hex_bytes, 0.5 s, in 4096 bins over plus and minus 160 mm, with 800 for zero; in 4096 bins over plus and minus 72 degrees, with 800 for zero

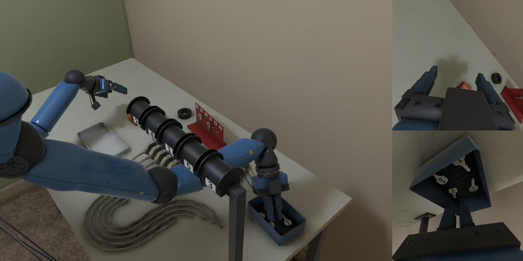R 186 831 628, 12 85 -52, 97 0 23, 14. L -389 767 1243, 41 67 62, 91 -31 -27, 94. Camera 887, -3 62 78, 100 5 0

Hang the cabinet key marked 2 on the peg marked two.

880810989800800800DA5800800800800800800000
